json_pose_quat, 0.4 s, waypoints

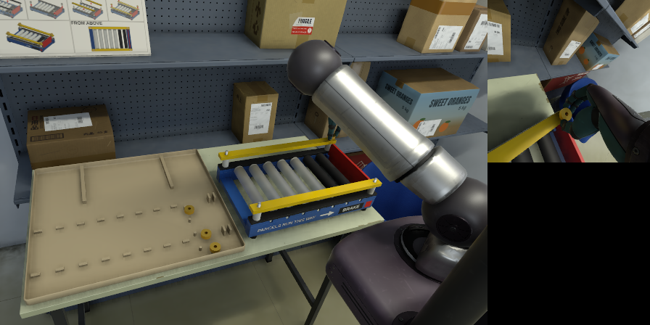R 608 -194 131, 0 0 -100, 56 -83 0, 20, tips 15 31 124, 24 66 125, 6 64 125, -10 43 55, -22 42 51. Base. Camera -156 539 710, 71 -38 -59, -39 -91 13
{"arm": {"position": [0.608, -0.194, 0.131], "rotation": [0.001, 0.955, 0.296, -0.001], "gripper": 0.020, "thumb": [0.015, 0.031, 0.124], "index": [0.024, 0.066, 0.125], "middle": [0.006, 0.064, 0.125], "ring": [-0.010, 0.043, 0.055], "little": [-0.022, 0.042, 0.051]}, "base": [0.000, 0.000, 0.000]}

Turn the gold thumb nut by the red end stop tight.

{"arm": {"position": [0.608, -0.193, 0.131], "rotation": [-0.002, 0.915, 0.404, 0.000], "gripper": 0.024, "thumb": [0.015, 0.027, 0.124], "index": [0.024, 0.069, 0.125], "middle": [0.006, 0.068, 0.126], "ring": [-0.010, 0.043, 0.056]}}
